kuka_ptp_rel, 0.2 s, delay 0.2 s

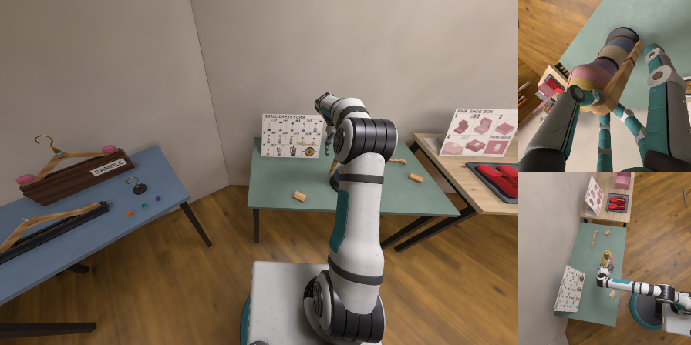R joints 5 42 69 -40 69 9, 722 -202 342, 2 -60 -80, 100 2 1, 21, tips 0 -18 147, 90 -29 145, 10 15 146, -10 15 146, -89 -29 145. Torso joints 674. Base. Camera 22 190 897, 65 3 -76, 5 -100 0

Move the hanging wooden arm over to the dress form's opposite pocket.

PTP_REL {A1 -0.04, A2 -0.42, A3 -0.60, A4 0.23, A5 0.81, A6 -0.66}
GRIP(5.7)
